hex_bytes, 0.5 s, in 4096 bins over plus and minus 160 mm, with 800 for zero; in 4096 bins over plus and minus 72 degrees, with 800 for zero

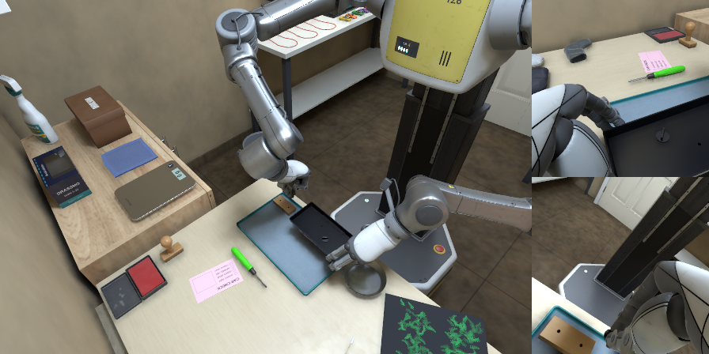R 17 681 626, -2 100 -1, 78 2 63, 0, tips 18 45 134, 18 59 135, 7 49 67, -11 46 61. L 142 718 456, -26 89 38, 77 -4 63, 82, tips 11 -2 134, 26 -100 135, 7 -100 135, -11 -47 60. Base. Camera 777, -6 70 71, 100 8 0

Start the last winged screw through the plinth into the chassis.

3A97FA79C77F8417FEFFA8008008008008008008008008008008008007FA7FE7FF8008008005A2800800800800800800800800800800800800800800800
